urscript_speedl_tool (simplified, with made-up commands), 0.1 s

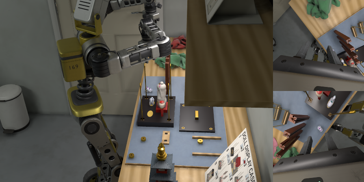R 20 946 1804, 5 100 -7, -79 0 -62, 42. L 38 882 2063, 0 100 0, 57 0 -82, 57. Base. Camera 1186, -3 54 84, 100 6 0

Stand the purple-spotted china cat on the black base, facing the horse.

right: speedl(in_tool([-0.059, -0.003, 0.197, 0.00, -0.17, -0.66]), a=5)
right: rq_move(157)
left: speedl(in_tool([0.000, 0.000, 0.000, 0.00, 0.00, 0.00]), a=5)
left: rq_move(122)
set_base([0.000, 0.000, 0.00])
